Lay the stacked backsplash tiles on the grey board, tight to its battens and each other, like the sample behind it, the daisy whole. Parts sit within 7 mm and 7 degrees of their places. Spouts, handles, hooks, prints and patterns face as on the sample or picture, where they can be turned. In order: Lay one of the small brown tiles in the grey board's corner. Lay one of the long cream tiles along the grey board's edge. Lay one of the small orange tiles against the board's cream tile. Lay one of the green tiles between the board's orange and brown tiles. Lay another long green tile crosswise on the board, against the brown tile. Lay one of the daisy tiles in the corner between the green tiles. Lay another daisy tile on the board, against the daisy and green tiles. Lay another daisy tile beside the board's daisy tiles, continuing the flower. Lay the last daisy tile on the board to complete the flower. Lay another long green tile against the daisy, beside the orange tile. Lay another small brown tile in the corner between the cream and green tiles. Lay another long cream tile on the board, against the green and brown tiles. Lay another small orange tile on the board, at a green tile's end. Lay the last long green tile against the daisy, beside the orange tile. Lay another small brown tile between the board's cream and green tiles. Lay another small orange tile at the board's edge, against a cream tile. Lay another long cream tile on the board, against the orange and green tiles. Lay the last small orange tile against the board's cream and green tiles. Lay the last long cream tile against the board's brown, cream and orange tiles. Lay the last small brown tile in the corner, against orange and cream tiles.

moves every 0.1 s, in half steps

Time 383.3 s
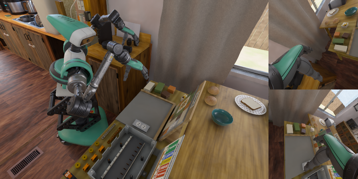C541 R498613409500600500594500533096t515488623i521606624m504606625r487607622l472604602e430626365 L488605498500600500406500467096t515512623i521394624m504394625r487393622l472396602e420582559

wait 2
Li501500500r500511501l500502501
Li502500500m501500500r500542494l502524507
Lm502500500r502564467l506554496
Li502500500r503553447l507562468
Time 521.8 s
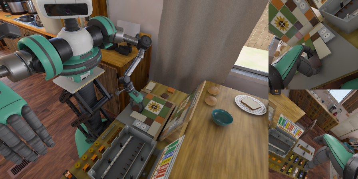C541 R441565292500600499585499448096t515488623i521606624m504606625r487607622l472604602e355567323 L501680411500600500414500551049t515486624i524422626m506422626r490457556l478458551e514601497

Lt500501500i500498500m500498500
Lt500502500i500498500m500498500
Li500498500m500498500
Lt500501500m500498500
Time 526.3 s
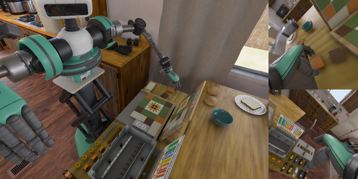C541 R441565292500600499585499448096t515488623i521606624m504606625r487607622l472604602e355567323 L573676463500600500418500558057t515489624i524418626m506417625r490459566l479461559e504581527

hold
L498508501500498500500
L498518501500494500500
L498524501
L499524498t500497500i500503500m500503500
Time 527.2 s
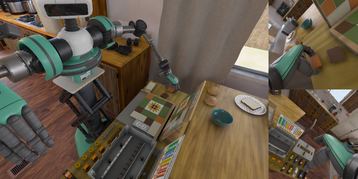C541 R441565292500600499585499448096t515488623i521606624m504606625r487607622l472604602e355567323 L573682463500600500417500556049t515486624i524421626m506422626r490459566l479461559e505583525

Lt500494499i499503499m500503499r500500499
Lt500491499i499505499m500504498r500500497l500500498
L500498500t501490499m500505499l501500497
L497486497t501488499i500506500m500506499r500500497
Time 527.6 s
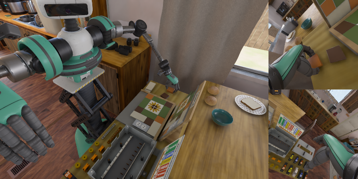C541 R441565292500600499585499448096t515488623i521606624m504606625r487607622l472604602e355567323 L573682463500600500417500556048t515485624i523422625m506422625r490460563l479461557e505583525

L490474491t501487499i500507500m500507499r500500497l501499497
L471468473
L449470456t500487498r500500497l500500498
L433478444r500500497l500500498
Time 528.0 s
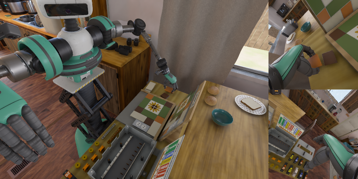C541 R441565292500600499585499448096t515488623i521606624m504606625r487607622l472604602e355567323 L565676457500600500417500555047t515485625i524423626m506423625r490460560l479461554e503582528

L428488437
L423494431
L418498428r499499498l500499498
L418500428500498500500e519510473
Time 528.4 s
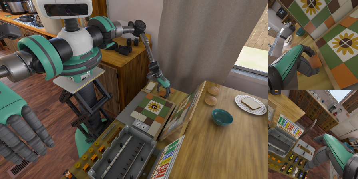C541 R441565292500600499585499447096t515488623i521606624m504606625r487607622l472604602e355567323 L551675444500600500417500556047t515484624i524423626m506422625r490460558l479460553e504584527

L418500428e523510467
L418498428e526512459
L416500429t501487498r500498499l500499499e526516454
L416500429e527520445
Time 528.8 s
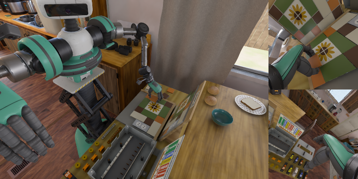C541 R441565292500600499585499448096t515488623i521606624m504606625r487607622l472604602e355567323 L532675428500600501416500555047t515484624i524423626m506422625r490458556l478459551e509586519

L416500429e527522436
L418500428e526524428
L418500428498500501500e522528423
L416498429e517530417
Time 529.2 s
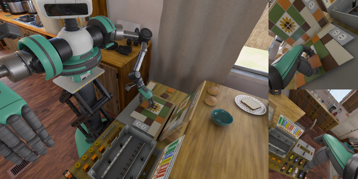C541 R441565292500600499585499448096t515488623i521606624m504606625r487607622l472604602e355567323 L515675413500600500416500554047t515484624i524423626m506422625r490457556l478458551e515591505

L416500429e514530409
L418500428500498500500
L418500428
L418502430
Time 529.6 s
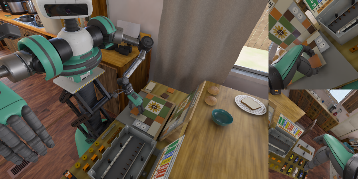C541 R441565292500600499585499447096t515488623i521606624m504606625r487607622l472604602e355567323 L498675398500600500416500554047t515484624i524423626m506422625r490457556l478458551e516599486

L425504436e485530409
L443506452e486520430
L463508470
L484506487
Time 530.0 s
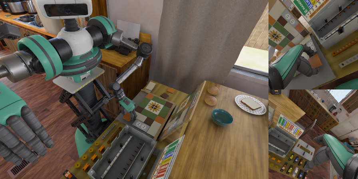C541 R441565292500600499585499448096t515488623i521606624m504606625r487607622l472604602e355567323 L487677389500600500416500554047t515484624i524423626m506422625r490457556l478458551e513604471

hold
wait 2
L500498500
hold
hold
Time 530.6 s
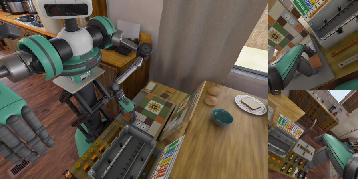C541 R441565292500600499585499448096t515488623i521606624m504606625r487607622l472604602e355567323 L487677389500600500416500554047t515484624i524423626m506422625r490457556l478458551e513604470

hold
L501504497500498500500
L500510496500496500500
L498514496
L500516500t501490499i500505499m500505499
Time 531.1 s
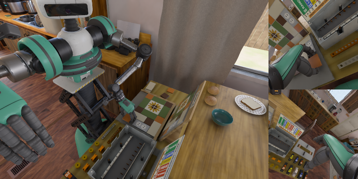C541 R441565292500600499585499447096t515488623i521606624m504606625r487607622l472604602e355567323 L487678388500600500415500552047t515484624i524423626m506422625r490457556l478458551e512606469

L502512504t500497500i500502500m500502500
L504506505t500501500i500499500m500499500
L502502504t500501500i500498500
L501500502t500502500i500498500m500498500
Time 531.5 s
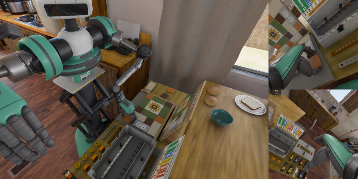C541 R441565292500600499585499448096t515488623i521606624m504606625r487607622l472604602e355567323 L487680389500600500415500552050t515486624i524421626m506421626r490457556l478458551e512606470

Lt500502500i500497500m500497500
L500498500499500498500
L497494503493502490500m500499500r500501502l500501501
L496490506487502479500r500503503l501502505
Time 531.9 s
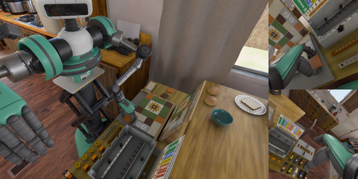C541 R441565292500600499585499448096t515488623i521606624m504606625r487607622l472604602e355567323 L487680389503600498415503553054t515488624i524419626m506419626r490457556l478459551e512606470

L500492504486502478500r500502506l500501504
L506494498489502483500r500501504l501502504e499500492
L516496491t500499500r500500503l500501504
L525498487498500496500r500500502l501501504
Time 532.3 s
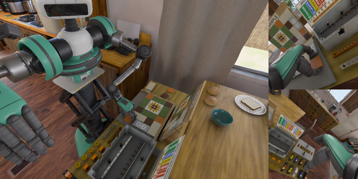C541 R441565292500600499585499448096t515488623i521606624m504606625r487607622l472604602e355567323 L489679388515598491417517553055t515488624i524419626m506419626r490460562l478461556e512607469

L523500488r500500502
L515500494r500500502
L507498497r500500502
Lr500500502
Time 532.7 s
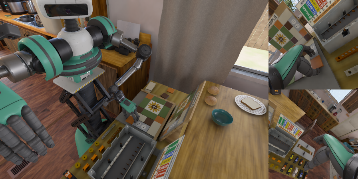C541 R441565292500600499585499448096t515488623i521606624m504606625r487607622l472604602e355567323 L492679387515598491417518553054t515488624i524419626m506419626r490460564l479461559e512606469

hold
hold
L493498503
L488496507t501499500
L490490507
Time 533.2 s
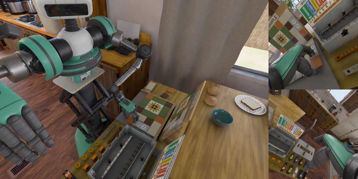C541 R441565292500600499585499448096t515488623i521606624m504606625r487607622l472604602e355567323 L491678387515598491417518553054t515487624i524419626m506419626r490460565l479461559e512606470

L497482508
L509482520e510482519
L520488542501498502500t500502500i500499500m500498500l500500501e515478539
L531494563502498504500e516476565
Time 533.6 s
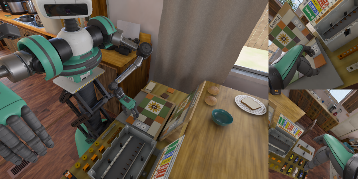C541 R441565292500600499585499448096t515488623i521606624m504606625r487607622l472604602e355567323 L492675390515598491417518553054t515487625i524419626m506419626r490460565l479461559e514604474

L538498580502498506500e514474585
L544500590504498505500e509468598
L546498593504498505500e501464604
L547498595504498505500e491462608
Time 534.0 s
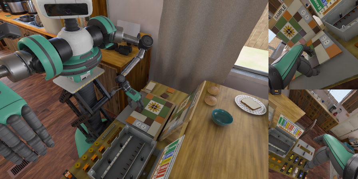C541 R441565292500600499585499448096t515488623i521606624m504606625r487607622l472604602e355567323 L501675409512599493415514552057t515489624i524418626m506417625r490460566l479461560e516597493

L547500595504496505500e484462611
L547500595502496506500e471462612
L548500597502498506500e458464611
L548500597504498505500
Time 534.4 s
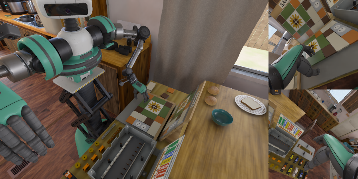C541 R441565292500600499585499448096t515488623i521606624m504606625r487607622l472604602e355567323 L511675429508600495414509550057t515489624i524418626m506417625r490460566l479461560e510589517

L548500597504498505500
L548500597504496505500
L548500597502496506500
L548500597502498506500
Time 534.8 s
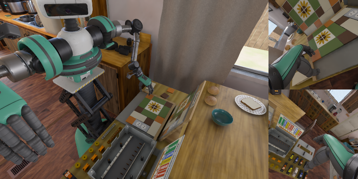C541 R441565292500600499585499448096t515488623i521606624m504606625r487607622l472604602e355567323 L520675449504600497413505548057t515489624i524418626m506417625r490460566l479461560e495583536

L548502597504498505500
L546502593504498505500
L543504586502496506500
L532506565
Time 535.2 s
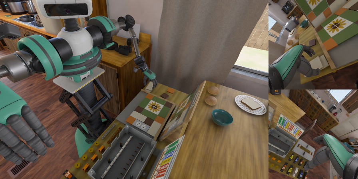C541 R441565292500600499585499448096t515488623i521606624m504606625r487607622l472604602e355567323 L528675467501600499412501548057t515489624i524418626m506417625r490460566l479461560e481579547

L520508542
L510506519502500499500
hold
hold
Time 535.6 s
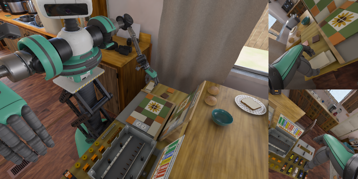C541 R441565292500600499585499448096t515488623i521606624m504606625r487607622l472604602e355567323 L532677475500600500412500547057t515489624i524418626m506417625r490460566l479461560e479579548

hold
hold
L500508500
L500516500501502502500
L500524500
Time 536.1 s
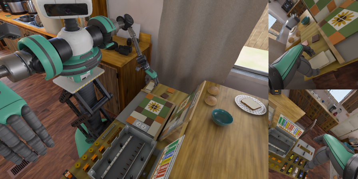C541 R441565292500600499585499448096t515488623i521606624m504606625r487607622l472604602e355567323 L532678474500600500412500547057t515489624i524418626m506417625r490460566l479461560e480579547

L500524500t500497500i500503500m500503500
L500518500t500495500i500505500m500505500
L499508498t500495500m500505500
L500502500t500495500i499505500m500505500
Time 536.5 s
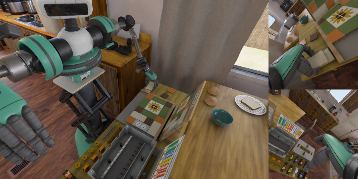C541 R441565292500600499585499448096t515488623i521606624m504606625r487607622l472604602e355567323 L532682474500600500412499548050t515486625i524421626m506421626r490460566l479461560e483580546

Lt499500500i499501500m500501500
Lt500495499i499503499m500502499l500500499
Lt501490499i500505499m500504499r500500497l501500497
L500498500t501486498i500506499m500506498
L496486495r500500497
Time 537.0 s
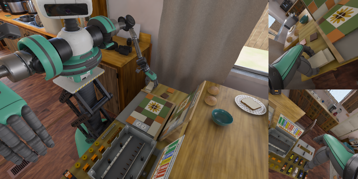C541 R441565292500600499585499448096t515488623i521606624m504606625r487607622l472604602e355567323 L532682474500600500412499547048t515485624i524423625m506422625r490460563l479461558e483580546

L490470487t501486498i499507499m500507498r500500497l501499497
L472464464499502498500m500507499
L451468440499504498500r500500497
L435480423500506500500r500500497l500500498
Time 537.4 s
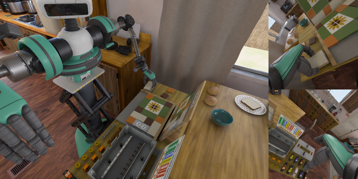C541 R441565292500600499585499448096t515488623i521606624m504606625r487607622l472604602e355567323 L527676468500600500413500548047t515484624i524423625m507422625r490460561l479460555e482579546

L429490415500506500500
L428498413500506500500r500499497l500500498
L431502418500506500500
L448506437498506501500
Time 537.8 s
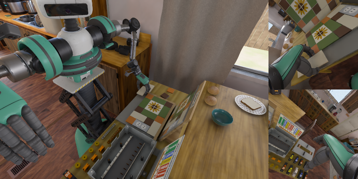C541 R441565292500600499585499447096t515488623i521606624m504606625r487607622l472604602e355567323 L512675450500600500415500552047t515484624i524423625m507423625r490459557l479460552e494584537

L465508458r499499499l500499499e540514457
L483506481e522506475
hold
Lt500487498r500499499l500499499
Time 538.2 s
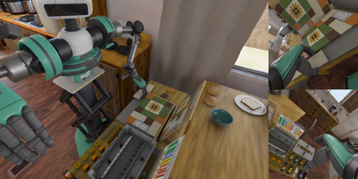C541 R441565292500600499585499448096t515488623i521606624m504606625r487607622l472604602e355567323 L508677445500600500415500553047t515484624i524423625m507423625r490458557l478459552e500586532

hold
hold
hold
L500508500501500502500
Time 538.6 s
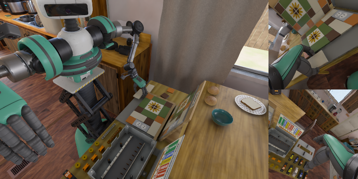C541 R441565292500600499585499448096t515488623i521606624m504606625r487607622l472604602e355567323 L508677445500600500415500553047t515484624i524423625m507423626r490458556l478459551e499586532

L502520499t500490499i500505500m499505499r500499500
L503518501t500497500i500502500m500502500r500499500
L503508503t500501500i500499500m500499500r500501500
L502502506t500501500i500499500r500501500
